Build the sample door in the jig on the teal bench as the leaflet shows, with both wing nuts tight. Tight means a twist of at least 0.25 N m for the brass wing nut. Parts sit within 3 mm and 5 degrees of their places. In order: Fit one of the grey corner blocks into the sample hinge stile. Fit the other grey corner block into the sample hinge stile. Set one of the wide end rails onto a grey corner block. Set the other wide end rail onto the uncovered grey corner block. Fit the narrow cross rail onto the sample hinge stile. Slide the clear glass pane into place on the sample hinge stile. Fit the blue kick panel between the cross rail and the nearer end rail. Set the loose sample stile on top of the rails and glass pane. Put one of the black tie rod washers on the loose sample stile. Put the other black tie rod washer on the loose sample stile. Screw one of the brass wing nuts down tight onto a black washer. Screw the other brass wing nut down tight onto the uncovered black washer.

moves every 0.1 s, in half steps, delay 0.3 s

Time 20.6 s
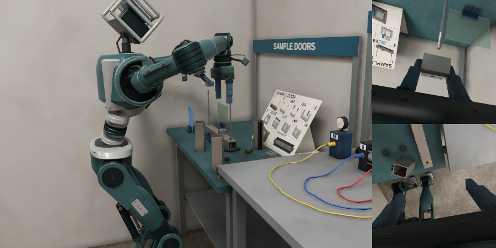C512 R534554587500600500525500403110e502509520 L533558767569570517476500597043e421529767

L500516500
hold
hold
hold
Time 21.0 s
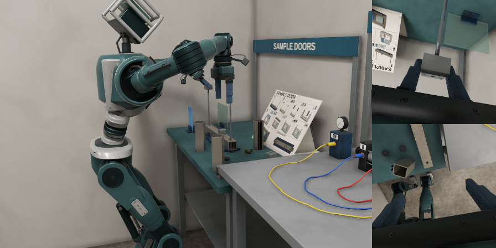C512 R534554587500600500525500403110e502509520 L531563767569570517476500597043e419530767

L500526500
L500554500
L500578500
L498584500
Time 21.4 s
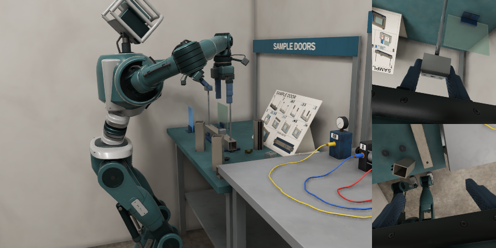C512 R534554587500600500525500403110e502509520 L531564767569571517476500597043e419530767

L500590500
L500590500e517506505
L500592498e523506503
L500588500e525508503
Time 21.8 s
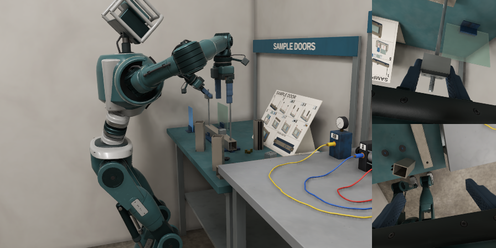C512 R534554587500600500525500403110e502509520 L531579767569571517476500597043e419532767

L498588498
L498584498
L498568498
L498550500
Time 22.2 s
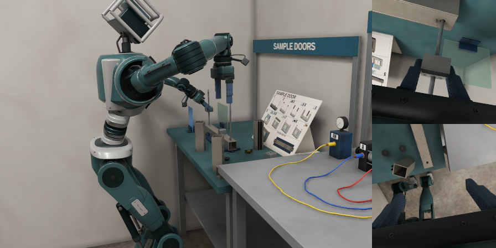C512 R534554587500600500525500403110e502509520 L531598767569570517476500597043e423533767

L500532500
L500522500
L500518500
L500514500
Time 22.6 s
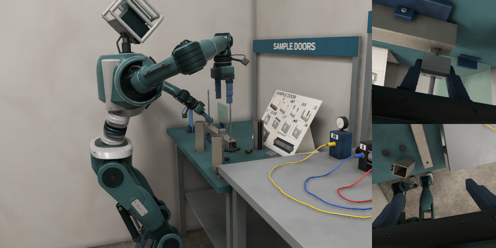C512 R534554587500600500525500403110e502509520 L531612767569570517476500597043e429537767

L500510500
hold
hold
hold
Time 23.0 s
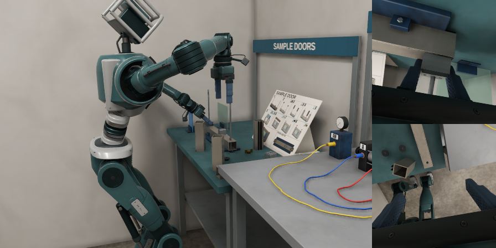C512 R534554587500600500525500403110e502509520 L531617767569570517476500597043e430538767

L500500500
hold
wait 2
R500500500500500500460 L500500500500500500523
R500500500500500500460
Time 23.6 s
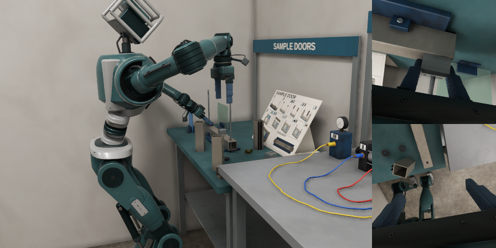C512 R534554587500600500525500403110e502509520 L531617767569570517476500597043e430538767

R500500500500500500460
R500500500500500500461
hold
hold
hold
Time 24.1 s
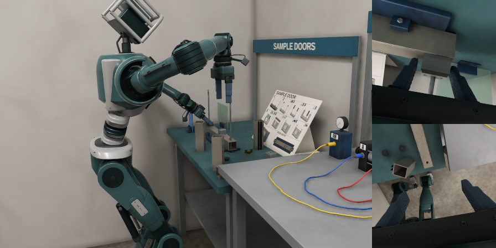C512 R534554587500600500525500403091e502509520 L531617767569570517476500597062e430538767

hold
R503504504500504500500 L491492498
R508512511499514504500 L470472492
R516520517500526508500 L453452479498496502500
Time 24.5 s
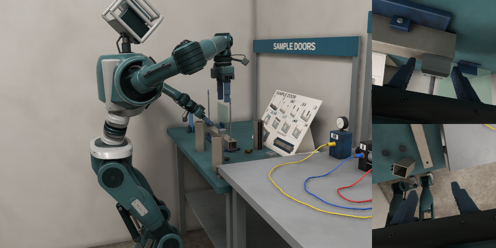C512 R534554587500600500525500403061e502509520 L531617767569570517476500597066e430538767

R521524524500534510500 L444438458496486511500
R522528526498536511500 L450436439493476518500
R524530528500538510500 L461440420490472522500
R525532530500538510500 L471444408490470522500
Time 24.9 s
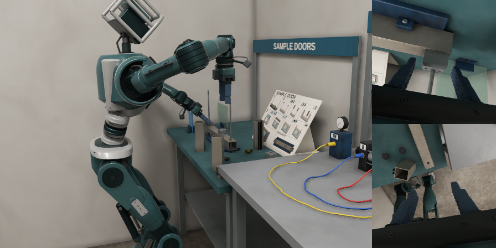C512 R536556589497600500516500401061e505509522 L525611765568571518474500597066e423536767

R525530530502538510500 L474446403488470523500
R525530530502538510500e522498526 L473444401488470523500
R525528530504538509500 L472446404488470521500
R523530532504538509500e513502512 L473444401486470521500e591478493
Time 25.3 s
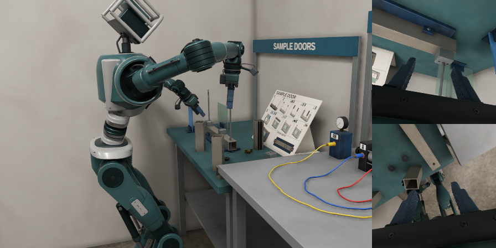C512 R541562595490599501489500401061e511509528 L516599750554580525457501590066e422534767

R523530530504538509500 L474444403484470520500
R525530530504538509500 L473442401484468520500
R525530532506538509500 L473444399483468518500
R525530534508538509500 L474442397483470518500
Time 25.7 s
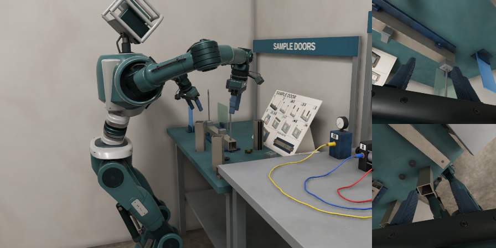C512 R546568601484598507461500408061e516509533 L510587730536589527439501579066e437532767

R527528531508538509500 L475442399481470516500e588464461
R527528531508538507500 L477444399481470514500e579460459
R527528531508538507500 L476442397479468515500e572456454
R527528531509538506500 L476442397478470513500e564460454
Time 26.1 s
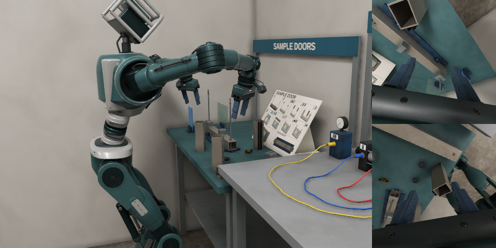C512 R551574607480597514440500420061e520512538 L505577712521595523425500566066e456526762

R527528531509540506500 L477442399478470511500
R527528531509538504500 L479450410482474510500
R529530533509538504500 L485460430485478507500
R529530533511538504500 L492474453489486504500
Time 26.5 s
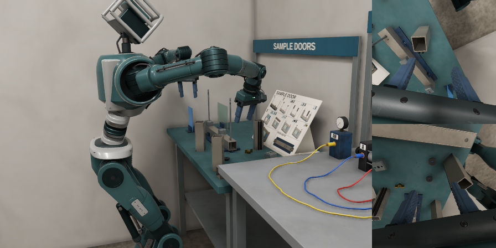C512 R557581614481594527418500442061e522515541 L499563689506599511411500546066e471517753

R529528533511540504500 L495488477
R529528533511540502500e506510509
R529528531511538502500e506508511
R531530530510538500500
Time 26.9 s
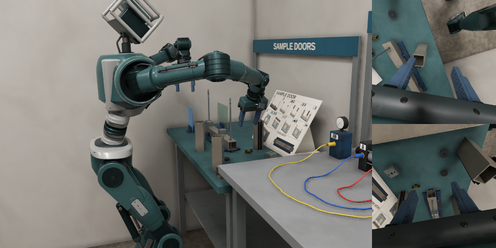C512 R563587620487592538406500467061e524519543 L496555675500600501405500531066e478512746

R533528530510538500500
R531528530512538500500
R531530530512540498500
R531528530510538498500
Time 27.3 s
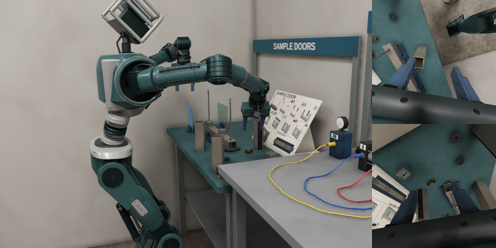C512 R570593627498588547400500495061e526521546 L496554674500600500405500531066e479512745

R532528528510538498500
R532528528509540496500
R532530526509540496500
R532528526509538494500e512486547
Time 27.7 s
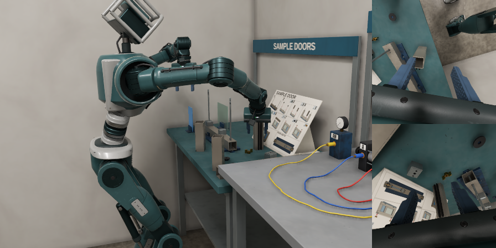C512 R576599633513584552403501523061e528523549 L496554674500600500405500531066e479512745

R529526523509534494500e512492549
R527522521507532496500e509494545
R526522519507532496500e509516533
R527524521507532494500e506552507 L500500500
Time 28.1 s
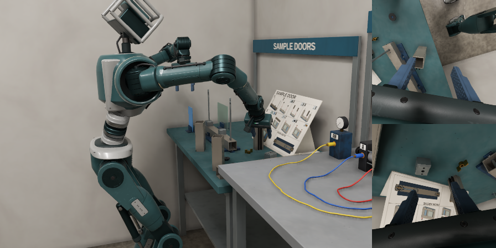C512 R583605639530580552413501549061e530522558 L496554674500600500405500531066e479512745

R529522521507534492500e504576497 Le500500500
R534520517507536492500
R532520516507534492500
R523516514505526493500
